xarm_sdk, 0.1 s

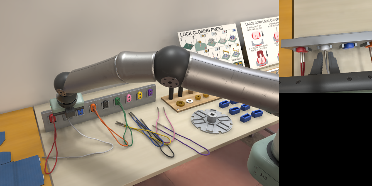R 559 -581 68, 0 -50 -87, -100 0 0, 13. Camera 663 232 606, -40 -77 -49, -89 46 0
arm.set_servo_cartesian([558.6, -580.9, 67.6, -179.8, -29.9, -90.1])
arm.set_gripper_position(101)

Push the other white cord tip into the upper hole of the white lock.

arm.set_servo_cartesian([558.6, -578.7, 73.6, -179.8, -29.9, -89.6])
